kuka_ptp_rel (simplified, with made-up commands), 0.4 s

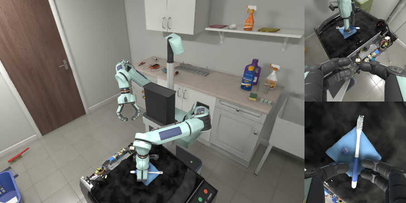R joints -23 -53 124 62 18 107 -105, -593 -234 1000, 0 16 -99, -70 -70 -11, 28, tips 0 -26 158, 15 24 160, -15 24 160. L joints -22 -33 106 93 22 79 66, -456 4 1177, -28 -38 -88, -82 57 1, 20, tips 0 22 159, 15 -21 160, -15 -21 160. Torso joints 461. Camera -961 -733 1869, 59 60 -54, 69 -73 -6

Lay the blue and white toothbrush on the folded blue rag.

R: PTP_REL {A1 -0.77, A2 2.86, A3 -0.55, A4 1.31, A5 -2.65, A6 1.75, A7 -0.88}
L: GRIP(20.1)
